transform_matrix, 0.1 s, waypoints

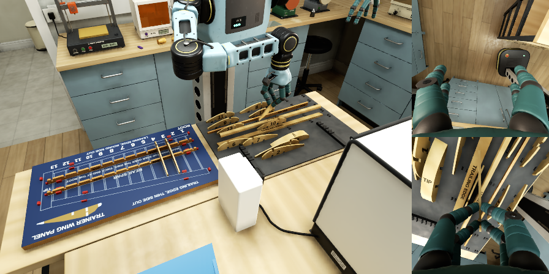R 397 -80 954, 1 1 -100, -96 -26 -1, 0, tips 19 -8 130, 19 7 130, -19 7 131, -19 -8 130. L 303 506 1110, 0 0 -100, 0 -100 0, 112, tips 19 66 131, 19 -66 131, -19 -66 131, -19 66 131. Base. Camera 931 -715 1482, -64 40 -66, 55 83 -3
right matrix: 0.264 -0.965 0.009 0.397 -0.965 -0.264 0.008 -0.080 -0.005 -0.011 -1.000 0.954; gripper: 0.000; thumb: 0.019 -0.008 0.130; index: 0.019 0.007 0.130; middle: -0.019 0.007 0.131; ring: -0.019 -0.008 0.130
left matrix: 1.000 0.000 -0.002 0.303 0.000 -1.000 -0.003 0.506 -0.002 0.003 -1.000 1.110; gripper: 0.112; thumb: 0.019 0.066 0.131; index: 0.019 -0.066 0.131; middle: -0.019 -0.066 0.131; ring: -0.019 0.066 0.131
base: 0.000 0.000 0.000

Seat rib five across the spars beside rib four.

right matrix: 0.518 -0.855 0.006 0.379 -0.855 -0.518 0.000 -0.196 0.003 -0.005 -1.000 0.954; thumb: 0.019 0.003 0.125; index: 0.019 -0.010 0.121; middle: -0.019 -0.011 0.121; ring: -0.019 0.010 0.121
left matrix: 1.000 0.000 -0.001 0.303 0.000 -1.000 -0.001 0.507 -0.001 0.001 -1.000 1.110
